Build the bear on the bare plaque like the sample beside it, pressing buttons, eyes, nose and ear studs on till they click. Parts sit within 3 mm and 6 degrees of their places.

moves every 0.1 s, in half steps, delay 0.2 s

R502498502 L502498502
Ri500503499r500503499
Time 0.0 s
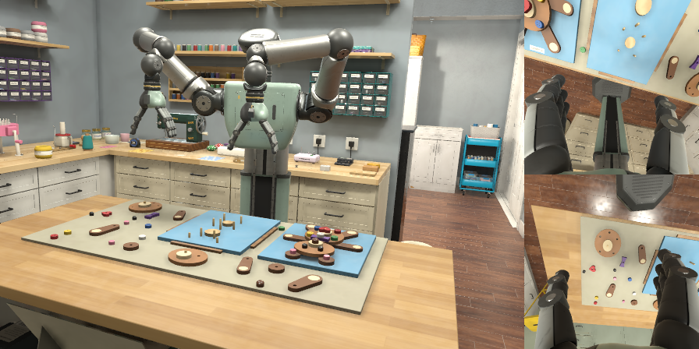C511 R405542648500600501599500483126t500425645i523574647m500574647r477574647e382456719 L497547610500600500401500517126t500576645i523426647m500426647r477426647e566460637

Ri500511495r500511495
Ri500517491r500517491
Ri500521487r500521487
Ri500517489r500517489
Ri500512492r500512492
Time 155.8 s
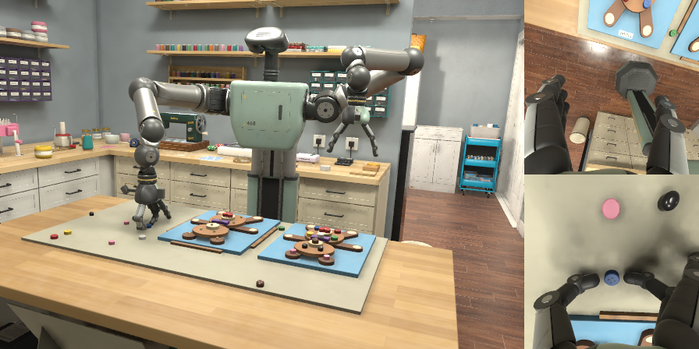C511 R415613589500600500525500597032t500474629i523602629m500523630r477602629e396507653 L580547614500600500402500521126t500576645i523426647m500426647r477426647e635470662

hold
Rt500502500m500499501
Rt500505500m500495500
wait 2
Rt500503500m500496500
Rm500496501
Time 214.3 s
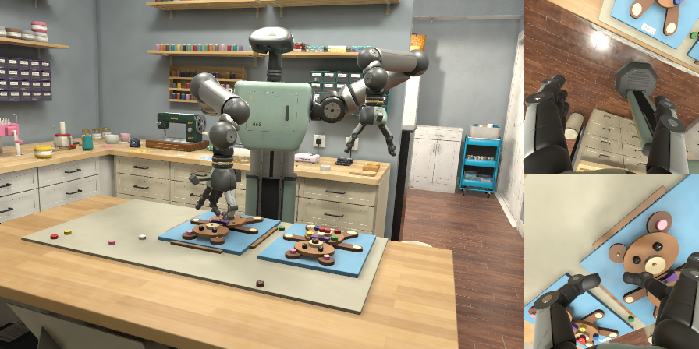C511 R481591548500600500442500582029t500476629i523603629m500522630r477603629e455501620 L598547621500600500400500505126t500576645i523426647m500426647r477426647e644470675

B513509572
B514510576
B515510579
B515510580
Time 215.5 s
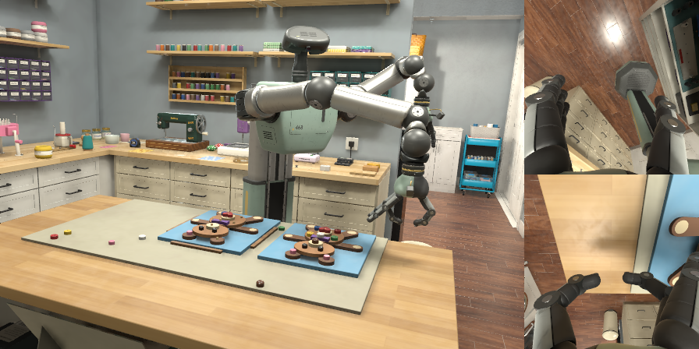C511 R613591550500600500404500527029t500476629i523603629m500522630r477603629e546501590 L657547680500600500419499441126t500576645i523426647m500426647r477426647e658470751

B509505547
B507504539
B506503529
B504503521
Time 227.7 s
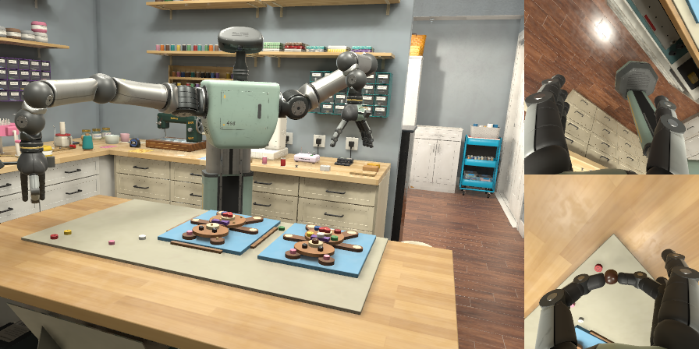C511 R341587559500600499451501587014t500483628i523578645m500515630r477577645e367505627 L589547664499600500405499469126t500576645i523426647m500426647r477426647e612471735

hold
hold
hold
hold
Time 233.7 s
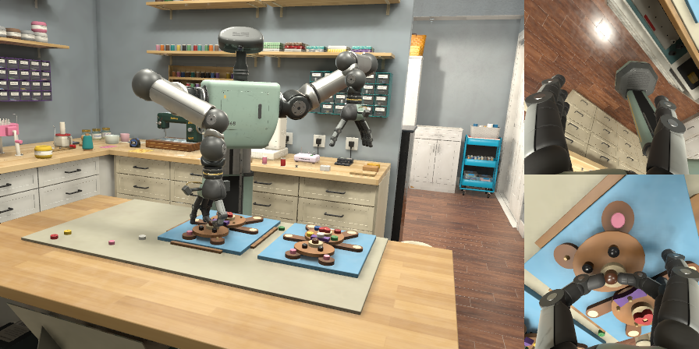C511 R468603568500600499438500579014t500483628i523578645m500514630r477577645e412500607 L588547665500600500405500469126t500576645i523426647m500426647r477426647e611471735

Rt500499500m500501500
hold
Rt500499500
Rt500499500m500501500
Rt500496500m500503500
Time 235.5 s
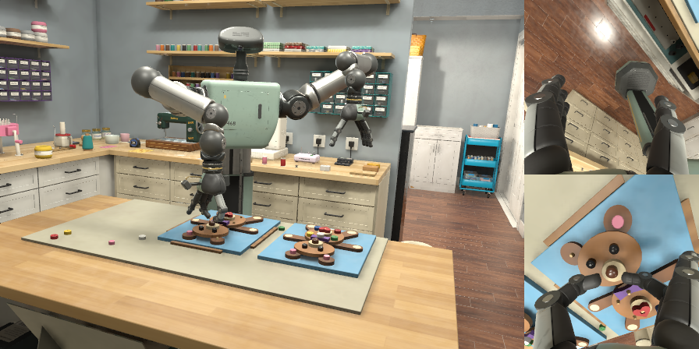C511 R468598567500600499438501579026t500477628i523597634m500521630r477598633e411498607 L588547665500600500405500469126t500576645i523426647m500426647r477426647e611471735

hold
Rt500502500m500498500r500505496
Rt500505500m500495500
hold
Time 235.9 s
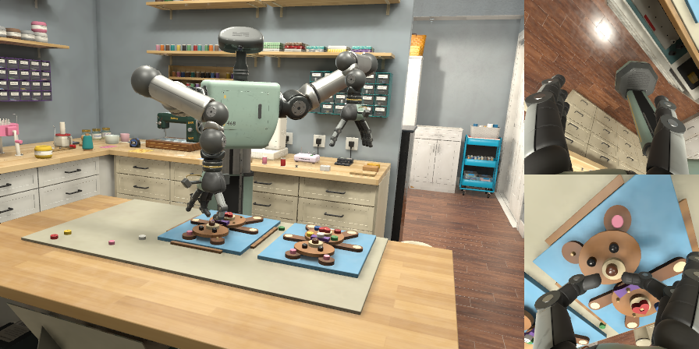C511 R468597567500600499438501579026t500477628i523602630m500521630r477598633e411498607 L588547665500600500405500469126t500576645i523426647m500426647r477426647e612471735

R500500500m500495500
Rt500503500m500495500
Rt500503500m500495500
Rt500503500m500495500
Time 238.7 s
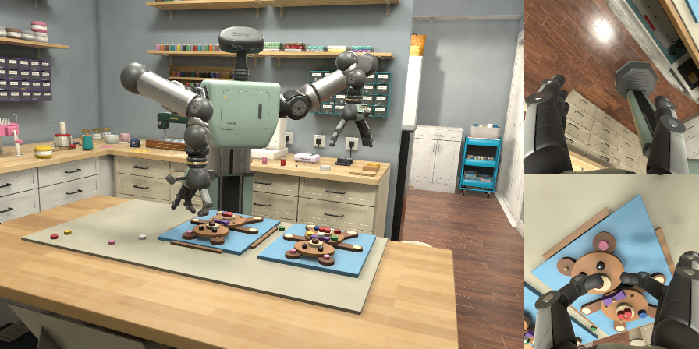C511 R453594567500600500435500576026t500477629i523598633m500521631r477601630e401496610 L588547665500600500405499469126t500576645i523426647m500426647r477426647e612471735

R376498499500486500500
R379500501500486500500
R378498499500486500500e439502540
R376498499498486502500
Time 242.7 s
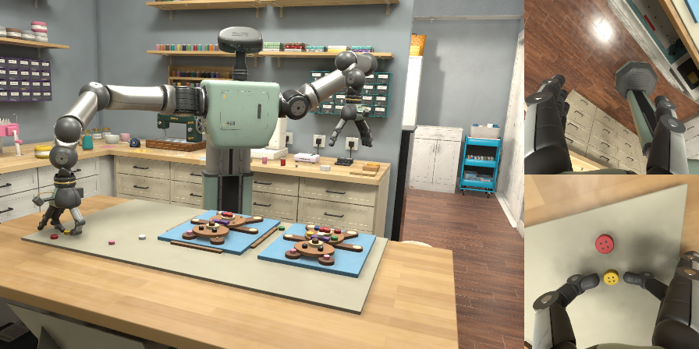C511 R360613567500600500414500551031t500474629i523598633m500523631r477602629e359512635 L588546665500600500405500469126t500576645i523426647m500426647r477426647e611471735

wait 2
Rt500504500i500504496m500497501
Rt500506500m500496501
hold
Rm500495500
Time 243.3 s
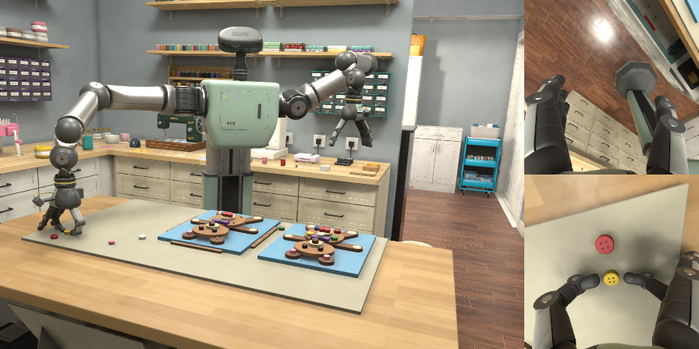C511 R360613567500600500414500551030t500476629i523599633m500523630r477602629e359513635 L588546665500600500405500469126t500576645i523426647m500426647r477426647e611470734

hold
Rt500502500m500495500
Rt500502500
Rt500502501m500496501
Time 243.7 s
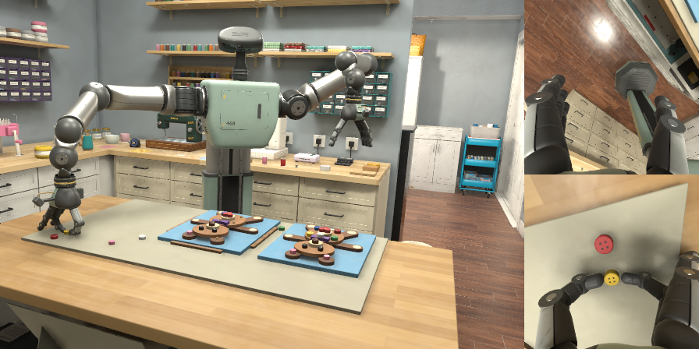C511 R360613567500600500414500551022t500480629i523598633m500520630r477602629e359513635 L588546665500600500405500469126t500576645i523426647m500426647r477426647e611470734

Rt500503501m500496501
Rt500498500m500498500
Rt500502498i500503497m500495497r500499501
Rt500505496i500501500m500490494r500495504
Rt500508496i500497502m500486493r500494505
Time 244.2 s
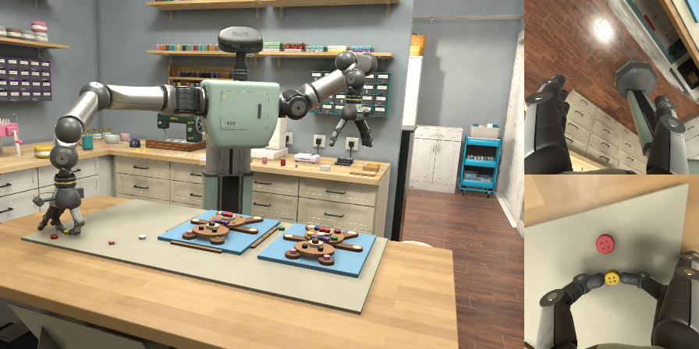C511 R360613567500600500414500551019t500481629i523598633m500518630r477602629e359512635 L588546665500600500405500469126t500576645i523426647m500426647r477426647e611470735

Rt500508496i500495504m500488494r500494505
Rt500508497i500494505m500488495r500494505
Ri500494505r500494505
Rt500509496i500493505m500487494r500494505
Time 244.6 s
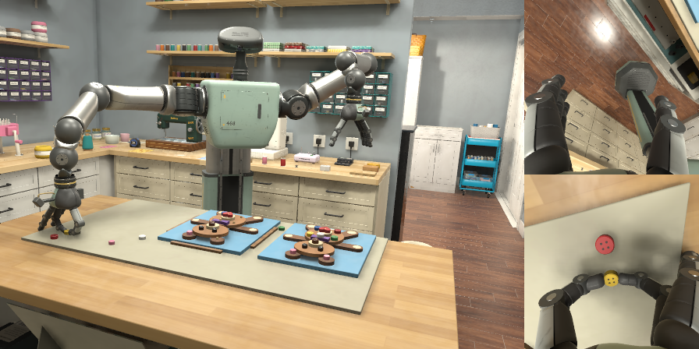C511 R360613567500600500414500551016t500482628i523597634m500516629r477600631e359513635 L588546665500600500405500469126t500576645i523426647m500426647r477426647e611470735

R502500502r500494505
hold
Ri500507494m500486493r500506494
Ri500507495r500506495
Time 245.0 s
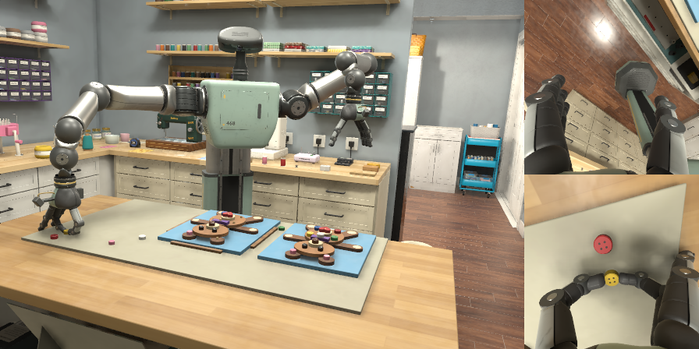C511 R360613567499600501414499551015t500483628i523594636m500516630r477598633e359512635 L588546665500600500405500469126t500576645i523426647m500426647r477426647e611470734

Rr500506494
Ri500508493
Ri500501499r500501500
Ri500498502r500499501
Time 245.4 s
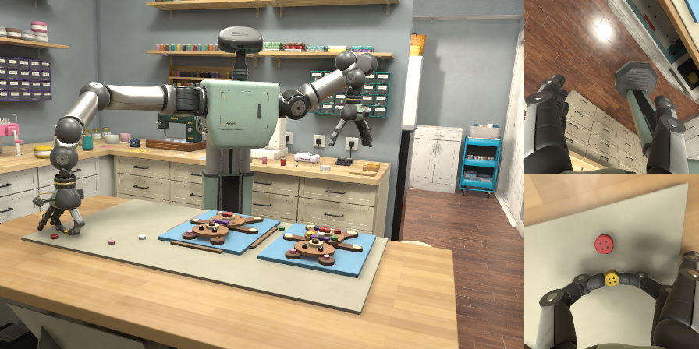C511 R360613567500600500414499551015t500483628i523599632m500516630r477604628e359513635 L588546665500600500405500469126t500576645i523426647m500426647r477426647e611470734

hold
hold
hold
hold
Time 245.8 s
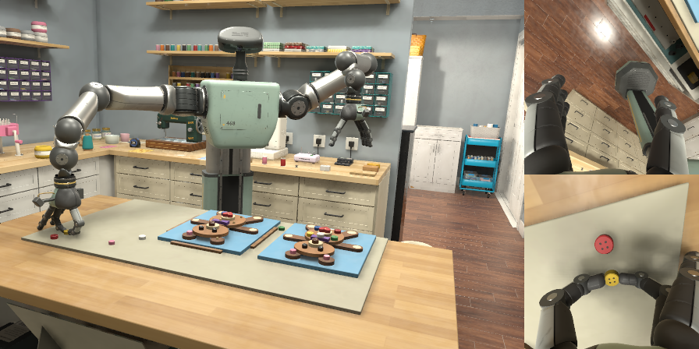C511 R360613567500600500414500551015t500483628i523599632m500516630r477603628e359513635 L588546665500600500405500469126t500576645i523426647m500426647r477426647e611470735

R502480502
R502458502
R507432503
R517418507500502500500
R551426514500514500500
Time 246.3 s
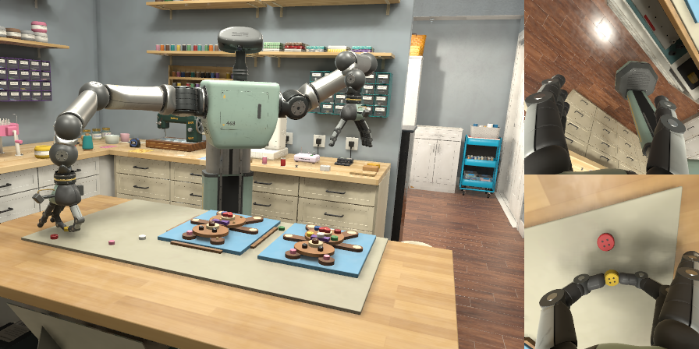C511 R360609566500600500414500551015t500483628i523598633m500516630r477603629e358511636 L588546665500600500405500469126t500576645i523426647m500426647r477426647e611470735

R586444521500528500500
R609466525500538500500
R615484527502544500500
R615496527502548498500e521484477
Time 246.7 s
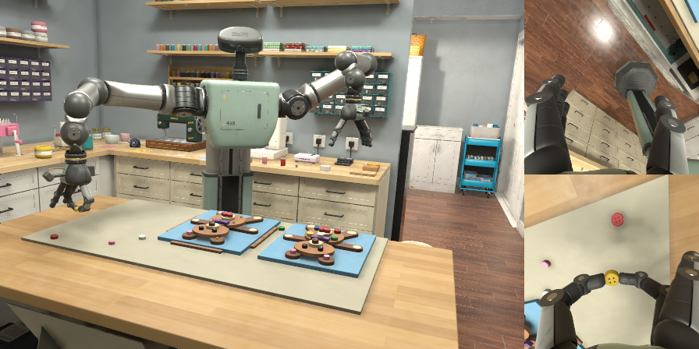C511 R371594569500600499420500560015t500483628i523598633m500516630r477603629e356508639 L587546665500600500405500469126t500576645i523426647m500426647r477426647e611470735

R617498526502550498500e530474469
R619498526502554498500e531478467
R617498526502556498500e537486462
R617498526502556498500e548478456
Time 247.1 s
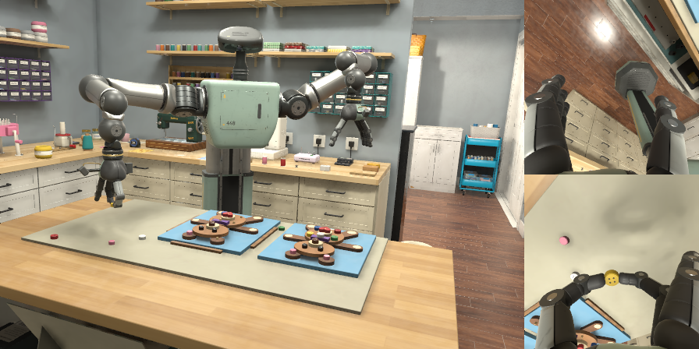C511 R396593574500600500445500584015t500483628i523598633m500516630r477603629e359505635 L588546665500600500405500469126t500576645i523426647m500426647r477426647e611470734

R617498526500556498500e554474455
R615498527500556498500e560480454
R618500528502556498500e573480450
R618498528502554500500e579476451
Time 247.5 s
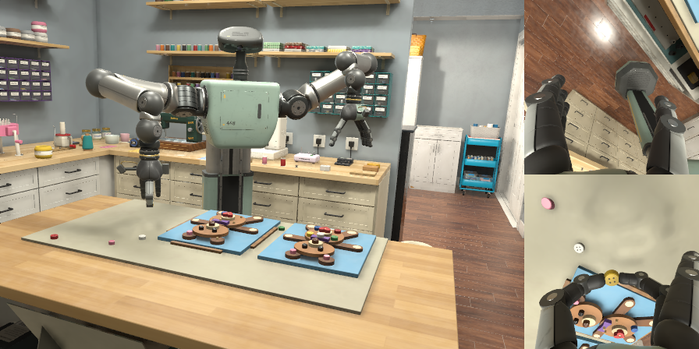C511 R422592580500600499484501599015t500483628i523598633m500516630r477603629e369500626 L588546665500600500405500469126t500576645i523426647m500426647r477426647e611470735

R613498525500548500500e582484455
R611504525500544498500e581494459
R599510523502538498500
R580520518502530498500
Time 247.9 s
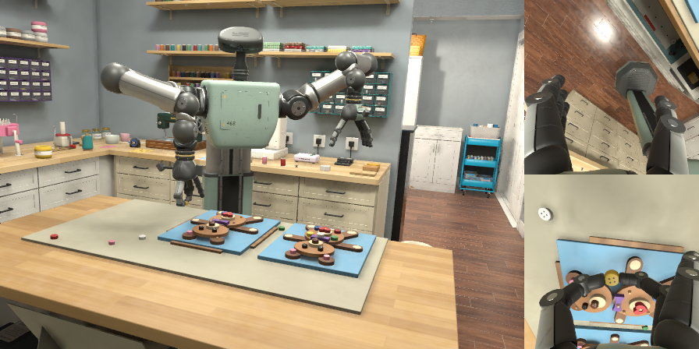C511 R448592585499600499523501597015t500483628i523598633m500516630r477603629e386496616 L588547665500600500405500469126t500576645i523426647m500426647r477426647e611471735

R555532514500520498500
R530536508500512498500
R507532503
R496518501
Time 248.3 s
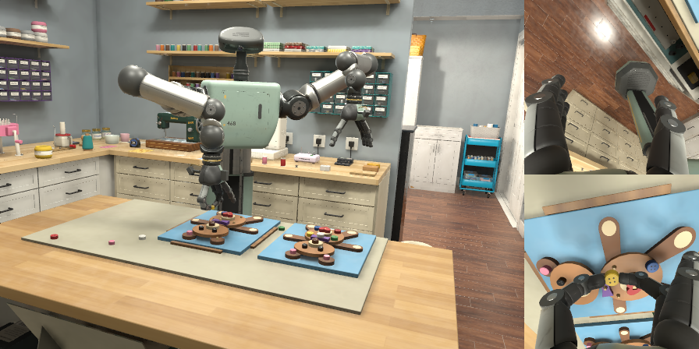C511 R466597589500600500545500589015t500483628i523598633m500516630r477603629e400498610 L588547665500600500405500469126t500576645i523426647m500426647r477426647e611471735

hold
hold
hold
hold
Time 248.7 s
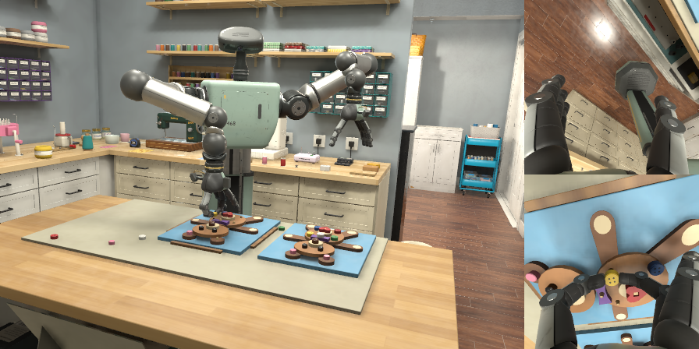C511 R467602589500600500547500588015t500483628i523598633m500516630r477603629e402501609 L588546665500600500405500469126t500576645i523426647m500426647r477426647e611471735

hold
hold
R496500503
hold
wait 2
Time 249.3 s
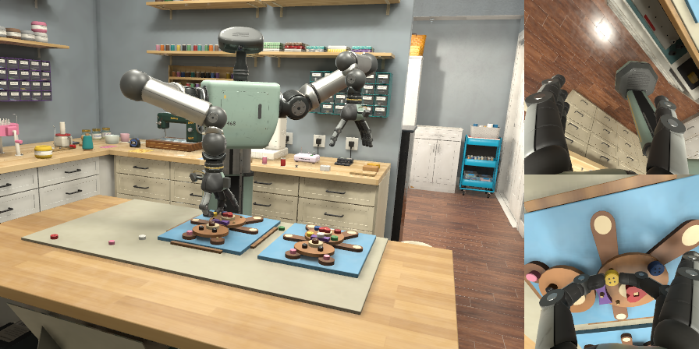C511 R467602589500600500547500588015t500483628i523598633m500516630r477603629e401501609 L588547665500600500405500469126t500576645i523426647m500426647r477426647e611471735

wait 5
R498500500
R498504498500504500500
R498506498500506500500
R500504500
R500504502
R498504502
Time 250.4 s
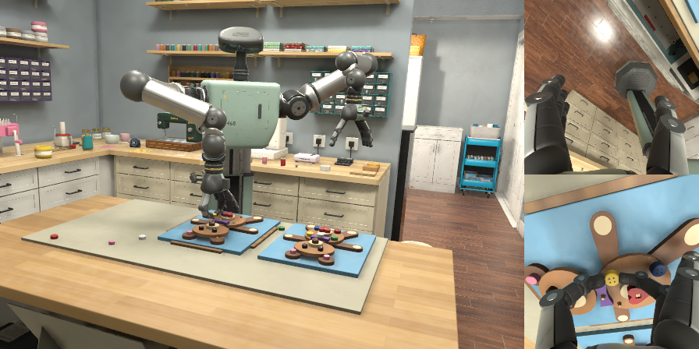C511 R467603589500600500549500587015t500483628i523598633m500516630r477603629e402502609 L588547665500600500405500469126t500576645i523426647m500426647r477426647e611471735

R498506502
R498506502
R498504502
hold
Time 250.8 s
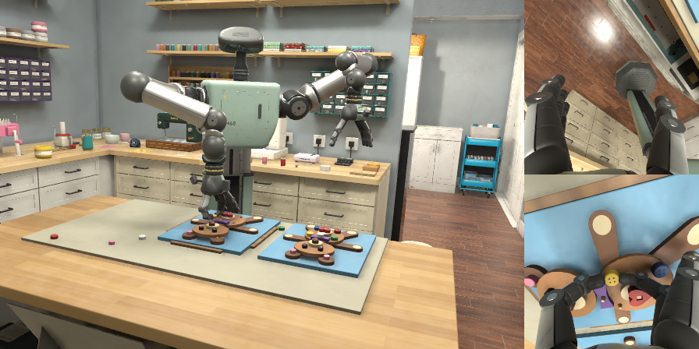C511 R467604589500600500549500587015t500483628i523598633m500516630r477603629e402502608 L588547665500600500405500469126t500576645i523426647m500426647r477426647e611471735

hold
Rt500507497i500502498m500488495
Rt500503499i500501499m500495498
Rt500499500i500499500m500499500
Rm500501500
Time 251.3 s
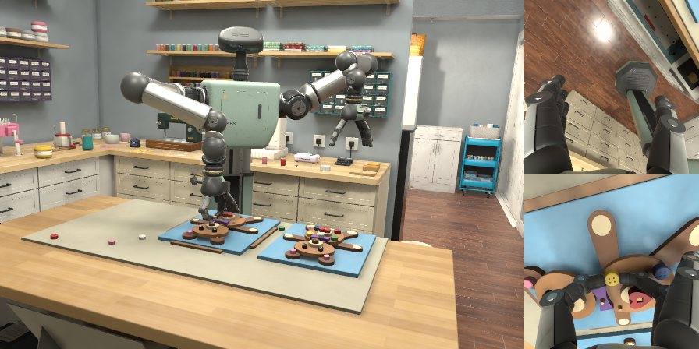C511 R467605589500600500549500587016t500483628i523598633m500516630r477603629e402503608 L588547665500600500405500469126t500576645i523426647m500426647r477426647e611471735

Rt500499500i500501499
Rt500499499m500501499
Rt500497499m500502499
Rt500495499i500504497m500504499
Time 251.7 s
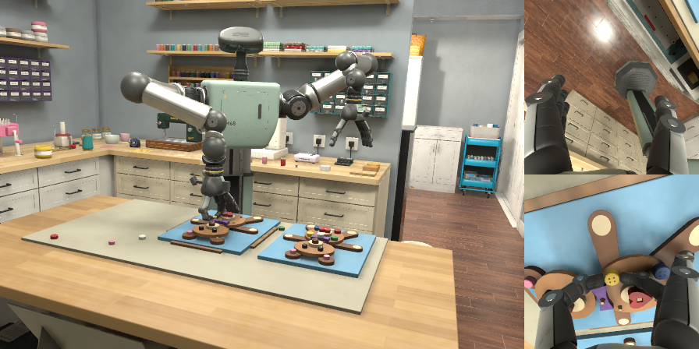C511 R467605589500600500549500587019t500481628i523594636m500518630r477603629e402503608 L588547665500600500405500469126t500576645i523426647m500426647r477426647e611471735

Rt500496500
Rt500497501i500505496m500502501
Ri500505496m500501501
Ri500504496
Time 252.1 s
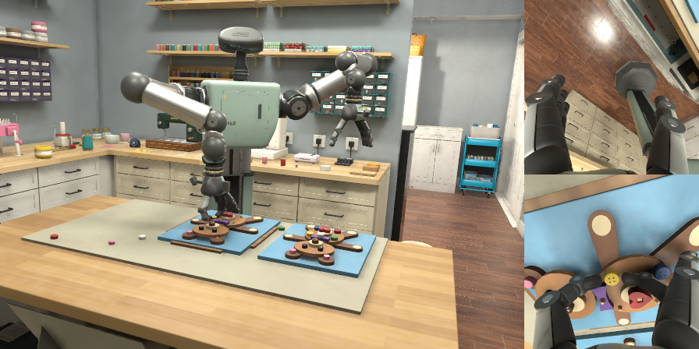C511 R467605589500600500549500587026t500478627i523597634m500521629r477603629e402503608 L588547665500600500405500469126t500576645i523426647m500426647r477426647e611471735

R498496502i500503497
R498490502i500503497
R498482502i500503498
R498480502
R498480502i500504496
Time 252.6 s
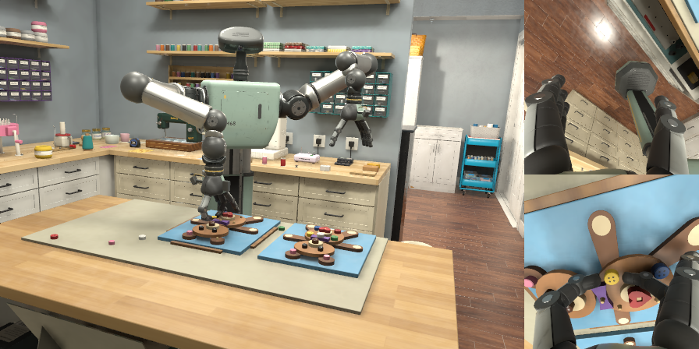C511 R467604589500600500549500587028t500476628i523599633m500522630r477603629e402502608 L588547665500600500405500469126t500576645i523426647m500426647r477426647e611471735

Ri500502498
R498494500
hold
hold
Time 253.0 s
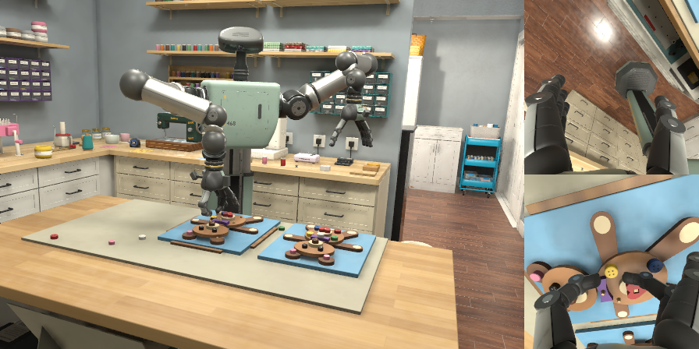C511 R467600589500600500549500587028t500476628i523602629m500522630r477603629e401501609 L588547665500600500405500469126t500576645i523426647m500426647r477426647e611471735

Rt500501500m500499500
R498500502t500505500m500495500
hold
Rm500495500
Rt500503500m500495500
Rm500495500
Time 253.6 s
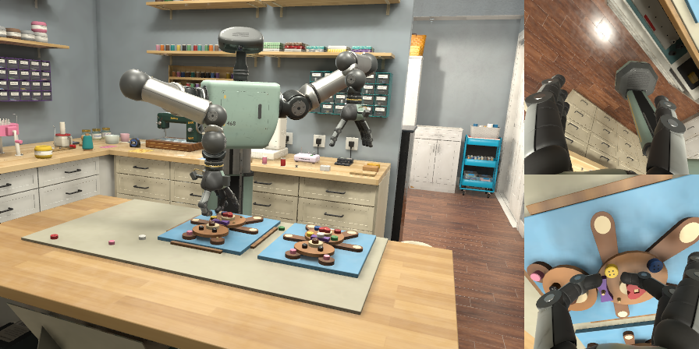C511 R467601589500600500549500587022t500479628i523602629m500519630r477603629e401501609 L588547665500600500405500469126t500576645i523426647m500426647r477426647e611471735

Rt500503500m500495500
Rt500503500m500495500
Rt500504500m500495500
Rt500504500m500495500
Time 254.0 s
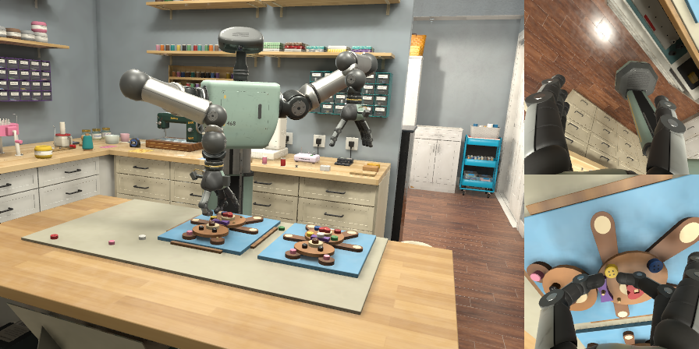C511 R467601589500600500549500587014t500482629i523602629m500513630r477603629e401501609 L588547665500600500405500469126t500576645i523426647m500426647r477426647e611471735

Rt500504500m500495500
Rt500504500m500495500
Rt500504500
Rt500505500
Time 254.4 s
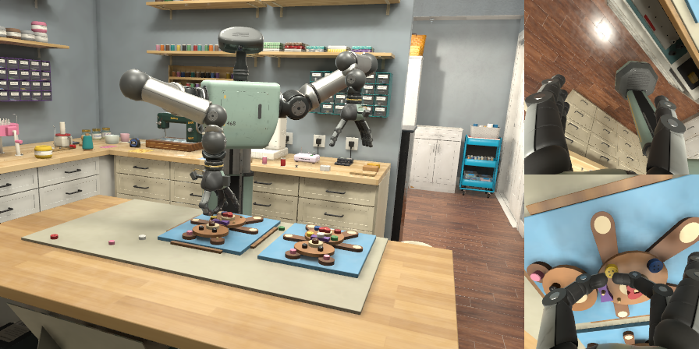C511 R467601589500600500549500587004t500486629i523602629m500508630r477603629e401501609 L588547665500600500405500469126t500576645i523426647m500426647r477426647e611471735

Rt500505500
Rt500505500
R500500500t500501499m500498499r500499501
Rt500502498i500496503m500495498r500497503
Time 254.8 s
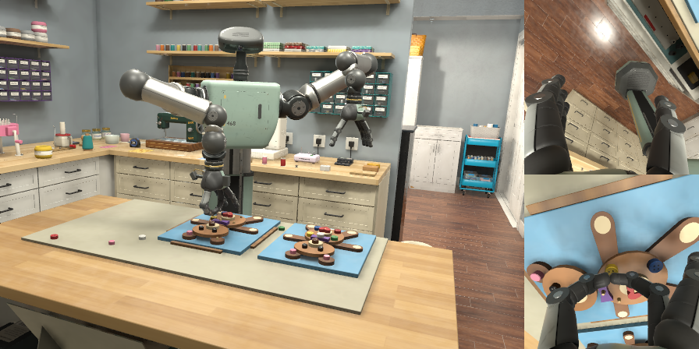C511 R467601589500600500549500587000t500490630i523602629m500505631r477603629e401501609 L588547665500600500405500469126t500576645i523426647m500426647r477426647e611471735

R498500502i500494505r500495504
R498500502i500494505r500494505
R498502502i500495504m500496498r500494505
R498502502i500494504r500495504
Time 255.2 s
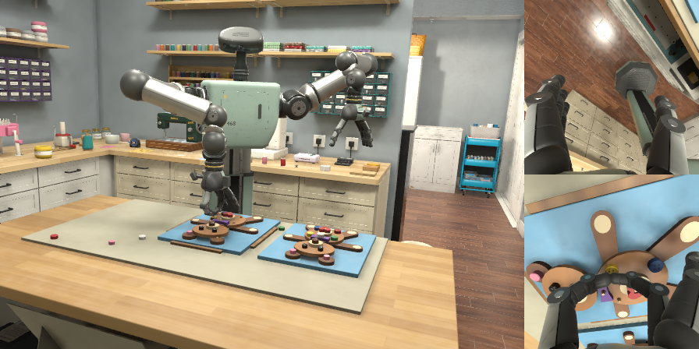C511 R467601589500600500549500587000t500491629i523598632m500504631r477599632e401501609 L588547665500600500405500469126t500576645i523426647m500426647r477426647e611471735

R498504502r500494504
R498514500i500496503
R498524500t500501499m500497498r500497502
R498528502t500503499i500500501m500495498e514508496
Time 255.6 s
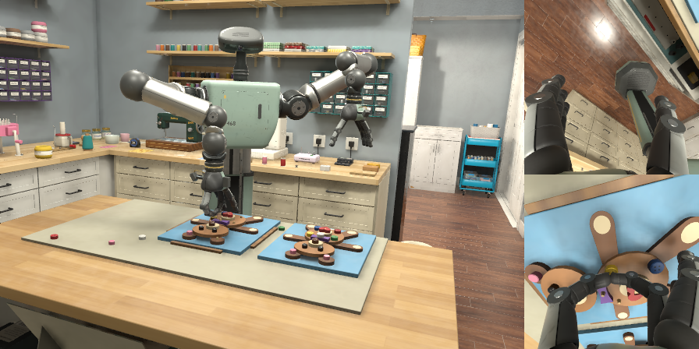C511 R467602589500600500549500587000t500491629i523593637m500504631r477594636e401501609 L588547665500600500405500469126t500576645i523426647m500426647r477426647e611471735

R498532502t500506497i500499501m500490495r500499501e509514495
R498532502t500509496i500497502m500486493r500495503e505518495
Ri500498501r500493504e510512496
R496516503t500508498i500496502
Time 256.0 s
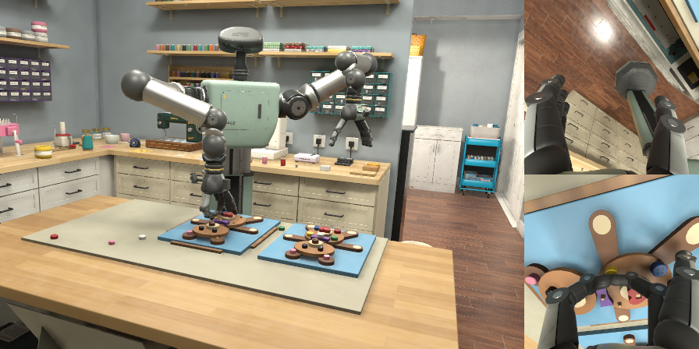C511 R467603589501600499549501587000t500491626i523592638m500504628r477591638e402502608 L588546665500600500405500469126t500576645i523426647m500426647r477426647e612470734

R496504503i500495503r500493504
R496502503i500494504r500493504
R496502503i500494503r500493504
Ri500496502r500493504
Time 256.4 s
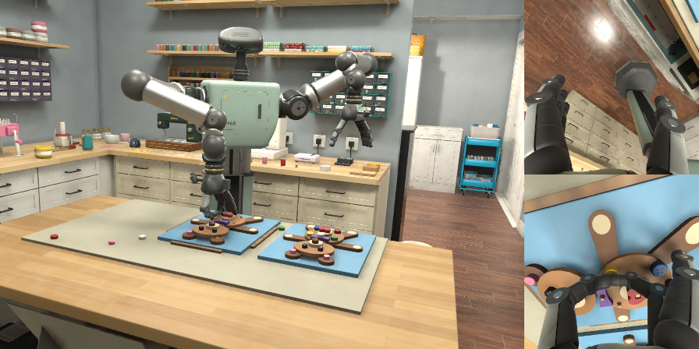C511 R467603589501600500549500587000t500492626i523587640m500503628r477588640e402501609 L588547665500600500405500469126t500576645i523426647m500426647r477426647e611471734

Ri500498501r500493504
R498502502i500498501r500495503
R500488502t500503498i500503498m500493495r500499500
R509472503t500493500i500512493m500508499r500506496
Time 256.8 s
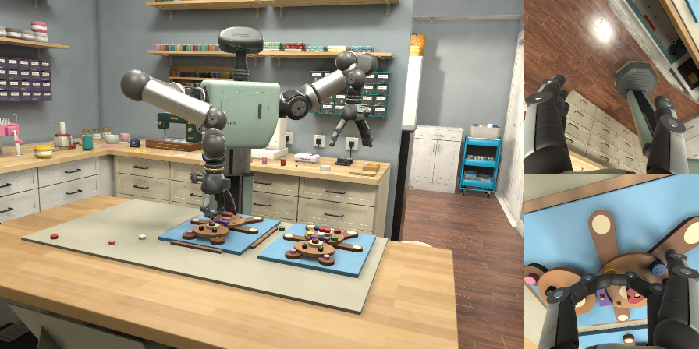C511 R467603589501600500549500587000t500491627i523582644m500503629r477585642e402501609 L588546665500600500405500469126t500576645i523426647m500426647r477426647e611471735

R539464506498496502500t500485501i500514492m500518501r500518487
R573468511500490502500t500485502i500513491m500519502r500517489
R601480513500484500500t500488501i500507494r500513491
R616492514500480500500i500505496
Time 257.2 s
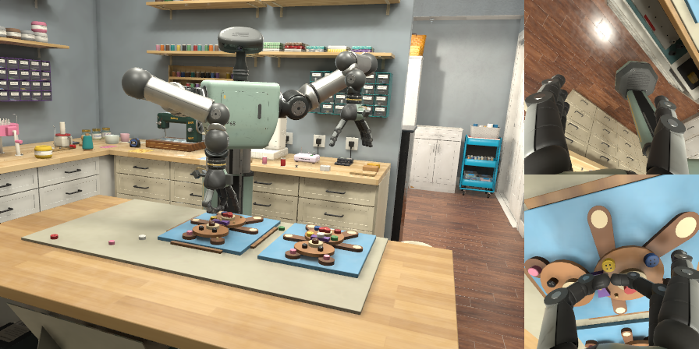C511 R473597590500600500547500588012t500484628i523593637m500513629r477593636e409498607 L588546665500600500405500469126t500576645i523426647m500426647r477426647e611471735

R622498515500480500500m500503500r500502498e621498495
R620500516500480500500e624498505
R616506514498480500500i500504496
R607516514498484498500i500504496r500502498
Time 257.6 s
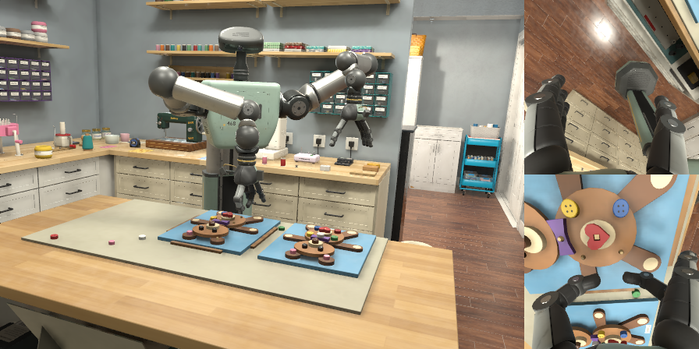C511 R495596592500600500536500593030t500476628i523597634m500523631r477602630e428498606 L588547665500600500405500469126t500576645i523426647m500426647r477426647e611471735

R578532510500490498500r500503497
R552546508500494498500
R525548502
R504538501
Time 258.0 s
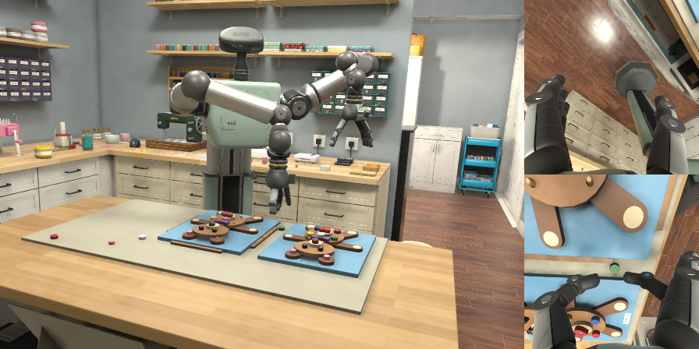C511 R520601595499600500524500597031t500474629i523598633m500523631r477600631e454503610 L588547665500600500405500469126t500576645i523426647m500426647r477426647e611470735

R496522501
hold
R498498500500500500500
R498498502
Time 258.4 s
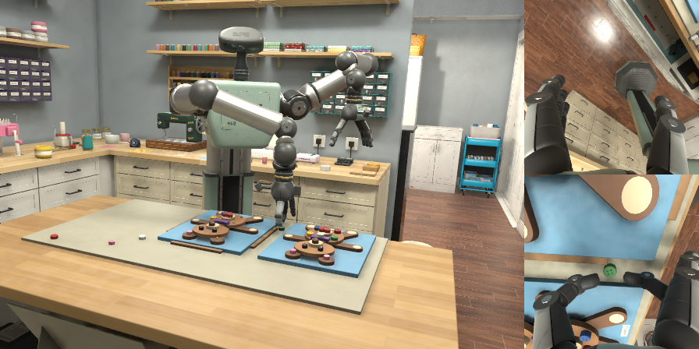C511 R522608595500600500523500597031t500474629i523598633m500523631r477600631e455507610 L588547665500600500405500469126t500576645i523426647m500426647r477426647e611470735

hold
hold
hold
hold
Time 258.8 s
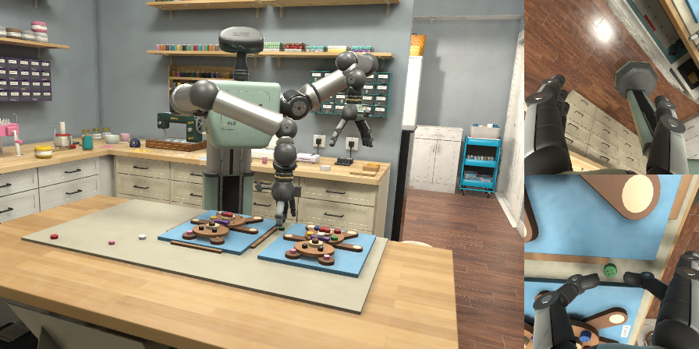C511 R522608595500600500523500597031t500474629i523598633m500523631r477600631e456507610 L588547665500600500405500469126t500576645i523426647m500426647r477426647e611471735

hold
R498506498
R497512496
R496514499
R496514501
R498512502
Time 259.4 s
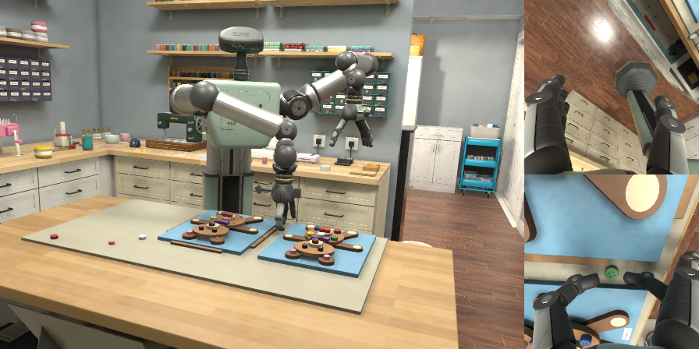C511 R522611594500600500523500597031t500474629i523598633m500523631r477600631e456508610 L588547665500600500405500469126t500576645i523426647m500426647r477426647e611470735

R498508502
R498506500
R498504500
hold
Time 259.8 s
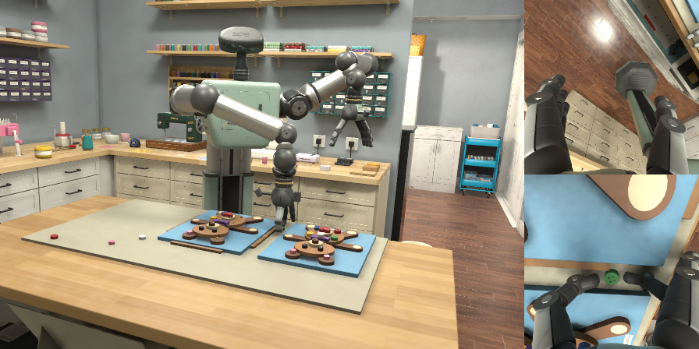C511 R522613594500600500523500597032t500474629i523598633m500523630r477600631e456510610 L588547665500600500405500469126t500576645i523426647m500426647r477426647e611470735

hold
Rt500504500m500497500r500502498
Rt500505500m500495500
hold
Rm500496501
Rt500503501m500496501
